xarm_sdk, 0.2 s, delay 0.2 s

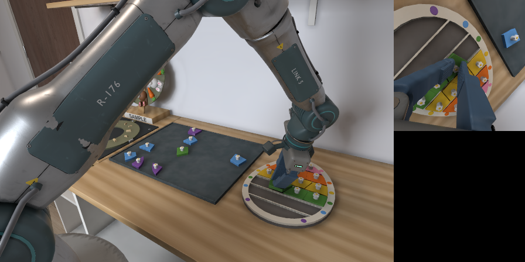R 567 267 37, -10 32 -94, 35 90 27, 12. Base. Camera 226 -283 496, 19 88 -43, 97 -24 -7
arm.set_servo_cartesian([566.9, 267.5, 37.0, 164.0, -11.8, 162.2])
arm.set_gripper_position(112)
base.move(0.0, 0.0, 0.0)

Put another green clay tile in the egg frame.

arm.set_servo_cartesian([565.9, 266.3, 32.8, 158.0, -7.5, 163.5])
arm.set_gripper_position(82)
base.move(0.1, -0.1, 0.0)
